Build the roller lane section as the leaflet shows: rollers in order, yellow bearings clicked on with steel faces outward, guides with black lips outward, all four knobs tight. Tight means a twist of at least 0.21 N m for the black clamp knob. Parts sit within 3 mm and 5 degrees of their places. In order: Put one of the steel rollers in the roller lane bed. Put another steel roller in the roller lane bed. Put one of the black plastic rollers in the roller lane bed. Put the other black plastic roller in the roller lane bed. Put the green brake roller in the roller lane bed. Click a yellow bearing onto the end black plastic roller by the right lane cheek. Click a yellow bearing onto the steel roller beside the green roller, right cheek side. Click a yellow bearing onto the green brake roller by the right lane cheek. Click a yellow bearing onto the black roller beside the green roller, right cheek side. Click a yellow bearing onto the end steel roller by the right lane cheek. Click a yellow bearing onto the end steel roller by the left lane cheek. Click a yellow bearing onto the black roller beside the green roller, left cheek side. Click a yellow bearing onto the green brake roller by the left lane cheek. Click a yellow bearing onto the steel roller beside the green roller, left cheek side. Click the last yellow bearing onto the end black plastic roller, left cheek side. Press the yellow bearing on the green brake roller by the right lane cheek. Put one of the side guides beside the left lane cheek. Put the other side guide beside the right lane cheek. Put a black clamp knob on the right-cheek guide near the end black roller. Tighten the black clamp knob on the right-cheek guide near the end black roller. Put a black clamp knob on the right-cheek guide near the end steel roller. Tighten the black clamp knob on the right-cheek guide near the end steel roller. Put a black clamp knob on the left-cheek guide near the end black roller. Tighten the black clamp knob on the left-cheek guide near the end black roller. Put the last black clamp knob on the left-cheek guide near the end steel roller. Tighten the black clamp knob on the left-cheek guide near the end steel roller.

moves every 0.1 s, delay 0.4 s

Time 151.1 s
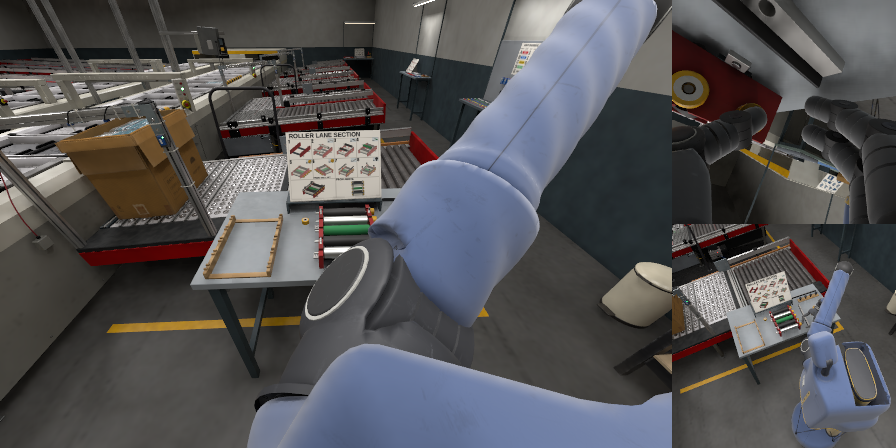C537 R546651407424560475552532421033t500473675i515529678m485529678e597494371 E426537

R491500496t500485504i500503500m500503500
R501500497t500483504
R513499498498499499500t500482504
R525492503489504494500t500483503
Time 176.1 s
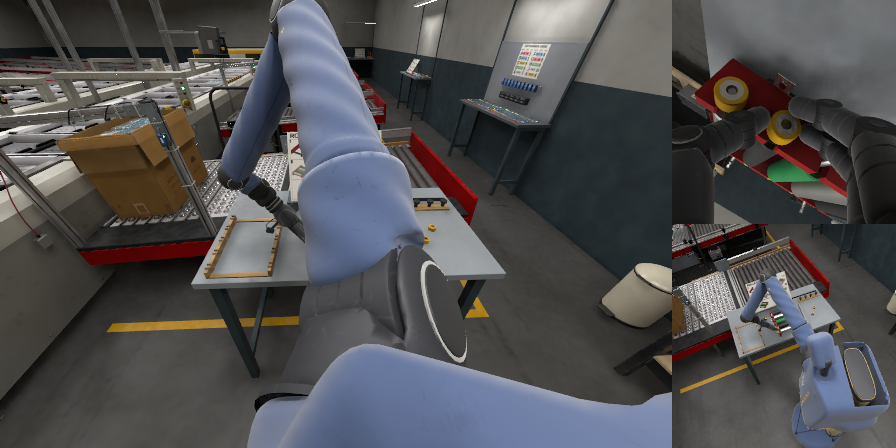C537 R472649422565576490465541584023t500475677i515514675m485527679e478493406 E426537

R499498499t500495501i500503501m500499500
R490498498
R483498496500502500500t500499501
R485497493500508498500t500503500i500501500
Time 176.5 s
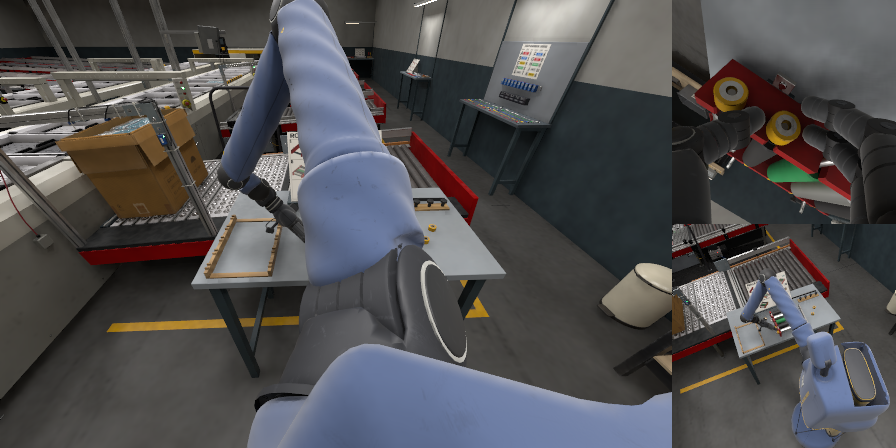C537 R472649422565576490465541584036t500470676i515526677m485530678e478494406 E426537

R493497490500514496500
R499497489500516495500e492513504
R502497489500515495500e494511504
R507497492500511497500t500501500e496506502
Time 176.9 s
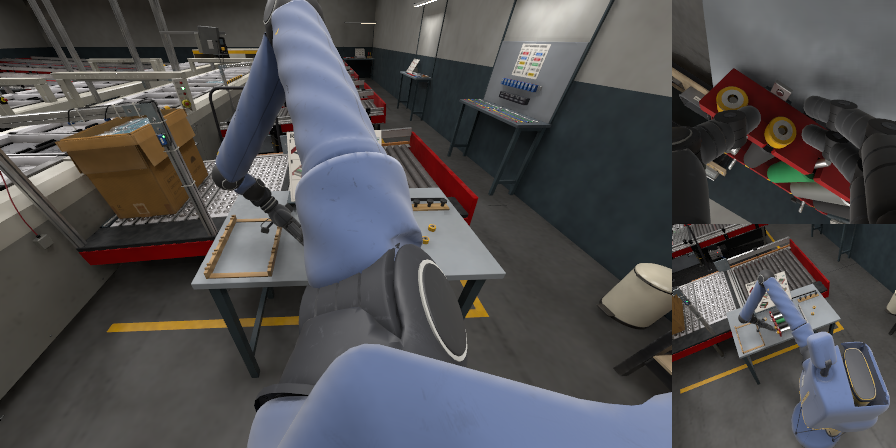C537 R467649421565575488468542585040t500466677i515528678m485529678e475494406 E426537

R512498495500507498500e498501500
R514498497e497499499
R517498498e498499499
R516498498m500498501e498501500
